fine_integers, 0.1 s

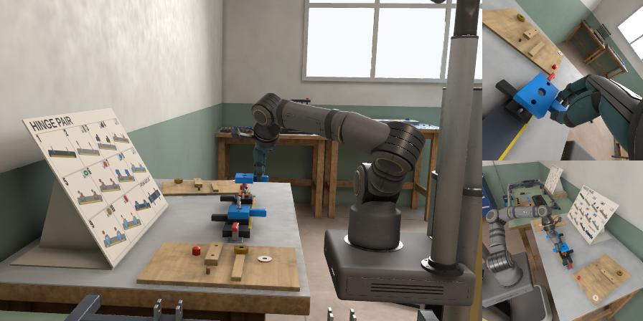R 366 -29 87, 3 -2 -100, 2 -100 2, 12, tips 12 27 104, 20 52 105, 5 52 105. Base. Camera 336 1143 327, 7 -98 -17, -100 -7 2
36600,-2858,8744,31249,271,514,1232,1226,2705,10436,2001,5184,10526,480,5210,10508,0,0,0

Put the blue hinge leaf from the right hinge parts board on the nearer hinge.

36637,-2881,8028,31245,264,526,52,1464,5017,9530,1801,3926,10047,438,4056,10008,-1,-2,-3
